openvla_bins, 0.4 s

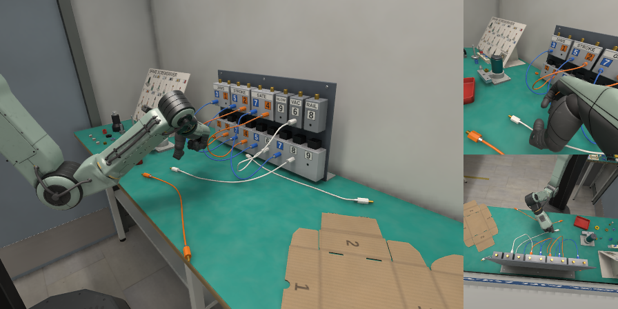R -149 -6 898, -25 74 62, 46 -48 75, 16, tips 22 31 129, 23 80 130, 8 52 90, -13 48 79. Base. Camera 1194, -5 -91 -41

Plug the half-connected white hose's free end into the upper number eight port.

105 152 164 128 136 170 16 128 128 128 128 128 129 127 128 128 128 128 129 128 128 128
